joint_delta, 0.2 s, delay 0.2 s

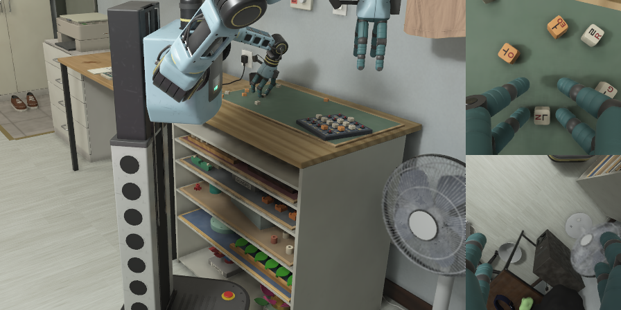R joints 145 31 -128 69 -47 104 118, 493 -240 397, 0 0 -100, 0 100 0, 112, tips 19 -66 131, 19 66 131, -19 66 131, -19 -66 131. L joints 83 107 -104 74 -102 80 28, 168 739 31, -31 19 -93, 53 85 0, 27, tips 19 22 131, 19 -22 131, -19 -22 132, -19 22 131. Torso joints 643. Base. Camera 377 -1387 636, -14 91 -39, 99 15 1

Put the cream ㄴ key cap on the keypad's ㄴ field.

L502504501502506497497487t500492500i500507500m500508500r500493500
